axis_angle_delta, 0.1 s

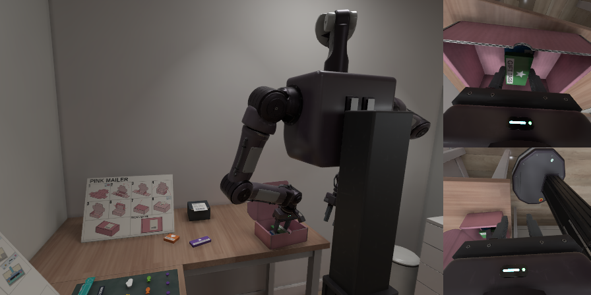R 228 -212 120, -3 34 -94, -100 -8 0, 40. L 346 -27 47, 33 3 -94, -8 100 0, 49. Base. Camera -559 563 602, 94 -29 -15, -29 -96 2

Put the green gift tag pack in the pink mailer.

right position: 0.0 0.0 0.0
left position: 0.0 -0.1 -1.1; rotation: -0.96 0.06 -0.28 0.3; gripper: 4.7
base: 0.0 0.0 0.0
